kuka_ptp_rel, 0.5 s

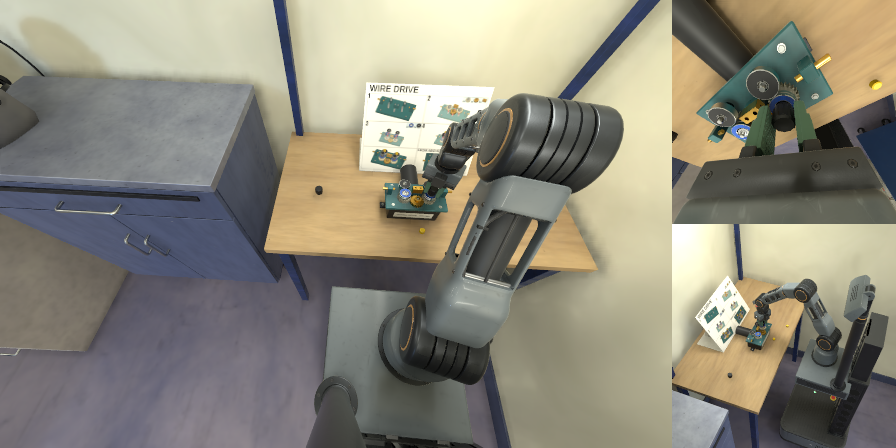R joints 12 28 106 0 46 14, 499 -94 131, 0 0 -100, -44 -90 0, 26. Torso joints 554. Base. Head 5 60. Camera 7 172 716, 50 4 -86, 8 -100 0

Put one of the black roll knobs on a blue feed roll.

PTP_REL {A1 0.02, A2 -0.14, A3 0.27, A4 0.00, A5 -0.40, A6 59.35}
GRIP(18.2)
